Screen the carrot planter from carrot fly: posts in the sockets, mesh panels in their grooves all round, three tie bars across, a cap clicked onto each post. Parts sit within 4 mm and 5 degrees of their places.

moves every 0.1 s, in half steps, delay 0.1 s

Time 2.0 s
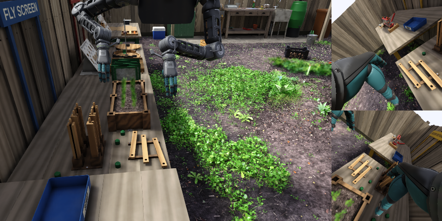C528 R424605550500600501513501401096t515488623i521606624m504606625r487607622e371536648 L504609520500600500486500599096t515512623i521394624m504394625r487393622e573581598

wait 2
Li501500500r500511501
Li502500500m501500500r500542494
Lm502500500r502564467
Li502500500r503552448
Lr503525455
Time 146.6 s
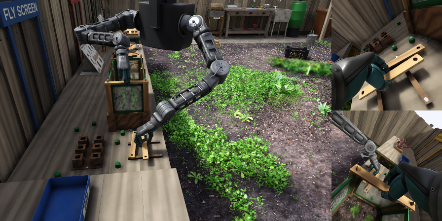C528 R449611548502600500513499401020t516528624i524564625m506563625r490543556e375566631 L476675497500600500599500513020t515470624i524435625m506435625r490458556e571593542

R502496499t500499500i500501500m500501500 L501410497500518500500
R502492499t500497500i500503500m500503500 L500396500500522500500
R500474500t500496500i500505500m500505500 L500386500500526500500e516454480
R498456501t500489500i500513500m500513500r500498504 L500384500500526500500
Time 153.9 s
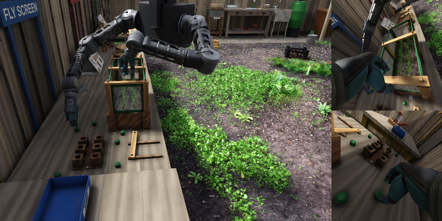C528 R373670540500600500513500401045t515517624i523577625m506576625r490541566e376585645 L454601541500600502566502425045t515483625i523423626m506423626r490460566e554574529

L520502386499472498500
L520508386500470500500
L518526392500468500500
L517548402498466501500
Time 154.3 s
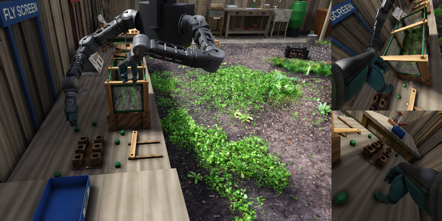C528 R373670540500600500513500401045t515517624i523577625m506576625r490541566e376585645 L458602519500600502580501440045t515483625i523423626m506423626r490460566e558573529

L513576427497464499500e523512508
L509598454497464499500
L505612479500466500500
L501616493500470500500
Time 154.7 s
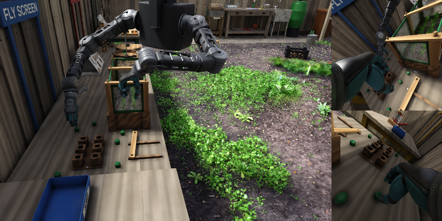C528 R373670540500600500513500401045t515517624i523577625m506576625r490541566e376585645 L461618505500600501592500461045t515483625i523423626m506423626r490460566e562578531

L498616501500472500500
L498618501498472501500
L500616500498470501500
L500616500498472501500e502534520
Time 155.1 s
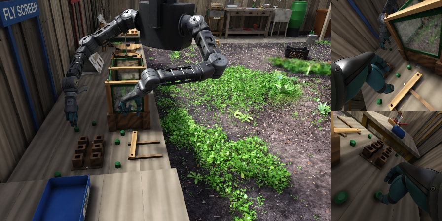C528 R373670540500600500513500401045t515517624i523577625m506576625r490541566e376585645 L461641505500600501598500481045t515483625i523423626m506423626r490460566e564586535

L499612503500472500500
L498606501500474500500
L500586500500480500500
L500560500498486501500
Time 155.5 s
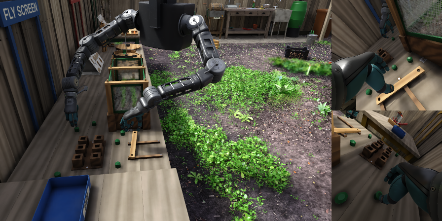C528 R373670540500600500513500401045t515517624i523577625m506576625r490541566e376585644 L461663505500600501600500499045t515483625i523423626m506423626r490460566e562593539

L500530500
hold
hold
hold
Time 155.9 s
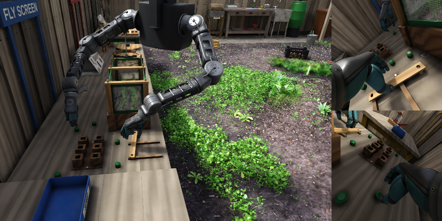C528 R373670540500600500513500401045t515517624i523577625m506576625r490541566e376585645 L461669505499600500600500504045t515483625i523423626m506423626r490460566e562594540

hold
R496514505t500505500i500495500m500495500 L502512499499498498500t500495500i500505500m500506500
R494528510 L503526501
R494544510i500495500m500495500 L504540503t500495500i500505500m500506500
R498548505499500498500t499504500i500495500m500495500 L501544502500498500500t500495500i500505500m500506500
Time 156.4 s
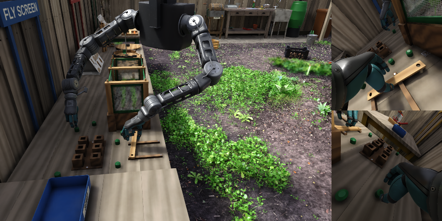C528 R372674541500600500513500401036t516521624i523572625m506572625r490541566e377587644 L461673505500600500600500504035t515479625i523428626m506429626r490460566e561596541

R500544500t499504500i500495500m500495500e517518486 L502540499t500495500i500505500m500506500
R500534500i500495500m500495500 L500530500t500495500i500505500m500506500
R497518499t500504500i500495500m500495500 L500516500t500495500i500506500m500506500
R498508501t500504500i500495500m500495500 Lt500495500i500506500m500506500
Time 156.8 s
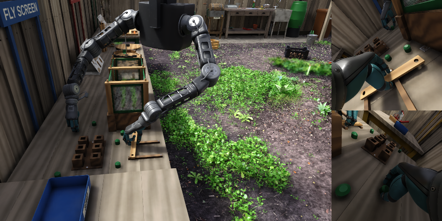C528 R372682542501600500513500401026t515525624i523566625m506566625r490541566e380591642 L461679505500600500600500505024t515474625i523434626m506435626r490460566e559598542

Rt500505500i500495500m500495500 Lt500499500i500505500m500501500
Rt500505500i500495500m500495500 Li500507499m500500499
Rt501506499i500497499m500497499 Lt500490497i500505498m500506497
Rt502519494i499492497m500492496r500500498 Lt502476493i499510497m499513495r500500498
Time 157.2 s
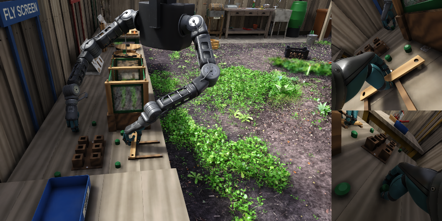C528 R372682541500600500513500401020t515527625i524562626m506562626r490541566e381591642 L461679505500600500600500505023t515475625i524437626m506436626r490460566e559598542

Rt504532487i498486494m499486493r500500497 Lt504464486i497515494m499517493r500500497
Rt504534485i497484494m499484492 L503498501t504462484i497517493m499518491
Rt503534485i497482493m499482491r500500497 L503476501499502498500i497518493m499518491r500500497
R500496500t503532486r500500497 L502446499500504500500r500500497
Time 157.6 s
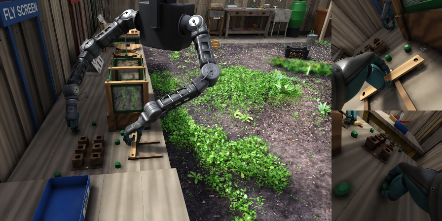C528 R372682542500600500513500401016t516531624i524562625m506562625r490541562e381591642 L461678505500600500600500505020t515472625i524437625m506437625r490460563e560598542

R500474500 L499410498500510500500t504464485e524462478
R501450502500498500500r500501497 L499390498500516500500r500500497e524454473
R502438512501492502500 L500380500500522500500e521452475
R507438526500482500500 L500378500500522500500t504464484r500499497e515456478
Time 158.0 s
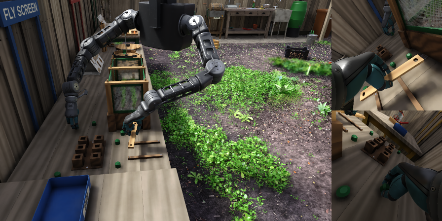C528 R372674542500600500515500401016t515531624i524562625m506562625r490542559e376586645 L461658505500600499600500495020t515472625i524437625m505438625r490460559e564590538

R513444541500472500500r500501497 L501378502500522500500e511456478
R518448549500466500500 L500378500502522499500
R518448554500462500500 L500378500502522499500r500499499
R519448556500460500500 L500378500502522499500
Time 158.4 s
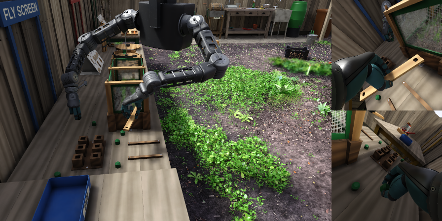C528 R375663551500600500536500407016t515531624i525562625m506562625r490543556e371581655 L461634505500600500598500480019t515472624i524437625m505437625r490459557e566581534

R519450556502460499500 L500378504500522500500
R520450557502460499500 L500380512500524500500t503464485r499499499
R519448556502460499500 L494390535500526500500
R517448557500460500500 L491406562502528499500e488470486
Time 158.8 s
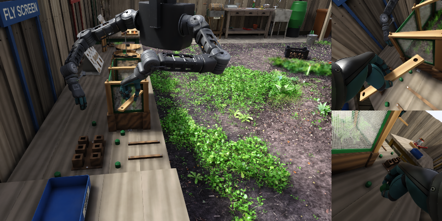C528 R379652562500600500560500420016t515531624i525562625m506562625r490543556e367577664 L461610508500600499593500464019t515472625i524437625m505437625r490457556e564575530

R519450556502460499500 L488436591502526499500e492480490
R520450557502460499500 L488460607500524500500e495492496
R520448557502460499500 L486482620500524500500e491506500
R517448557500460500500 L484490621502522499500e484506500
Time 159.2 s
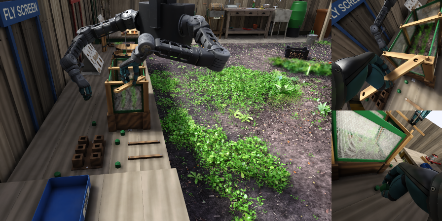C528 R384642573500600500580500440016t515531624i525562625m506562625r490543556e365573671 L458600528500600499586500448019t515472625i524437625m505437625r489457556e563572529

R517450557502460499500 L482494621502522499500
R519450556502460499500 L484492621500522500500
R519450556502460499500 L485494622500522500500
R519450556500460500500 L485494622502522499500
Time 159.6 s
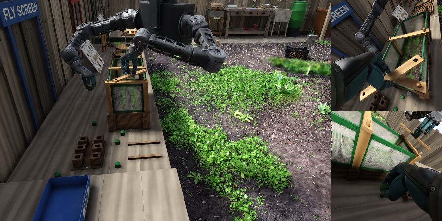C528 R387632585500600500593500464016t515531624i525562625m506562625r490543556e364568677 L455599552500600499577499436019t515472625i524437625m505437625r489457556e557574529

R519450556500460500500 L484494621502522499500
R517448557502460499500 L484492621501522502500
R519448556502460499500e496474518 L484492621501520502500
R519448556503460501500 L484492621500522500500
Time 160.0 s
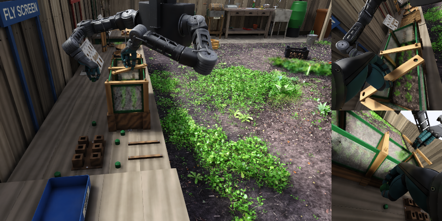C528 R392621596500600500600500491016t515531624i525562625m506562625r490543556e363564682 L452597577500600500567500425019t515472625i524437625m505437625r489457556e546577529

R519450556501460502500 L484494621500522500500
R517450557502460499500 L484494621500522500500e414502510
R519450556502460499500 L486494620502520499500
R518450554502460499500t505532486i496481492r500501500 L485492611502520499500
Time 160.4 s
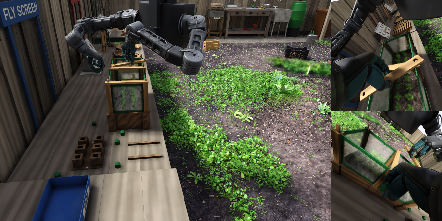C528 R395611607500600500598500519016t515531624i525562625m506562625r490543556e363560685 L449596601500600499555499416019t515472625i524437625m505437625r489457556e528577531

R518450554500462500500 L487494589501516502500
R517454552500464500500 L492496564501512502500
R516462541502472499500 L498498533
R510474526503480501500
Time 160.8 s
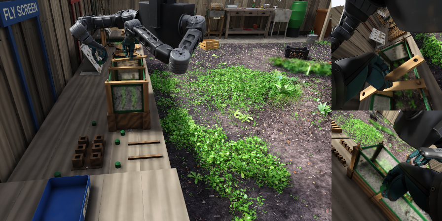C528 R399602617500600500591500542016t515531624i524562625m506562625r490543556e363557689 L447595615500600500547500412019t515472625i524437625m505437625r489457556e517578535

R505486513
R503496505500496500500
hold
hold
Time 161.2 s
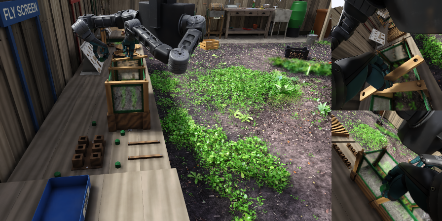C528 R400600619500600500588500547016t515531624i524562625m506562625r490543556e363556689 L447595615500600500547500412019t515472625i524437625m505437625r489457556e517578535

R499500498
hold
hold
R499500498
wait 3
B498498496
B491492484
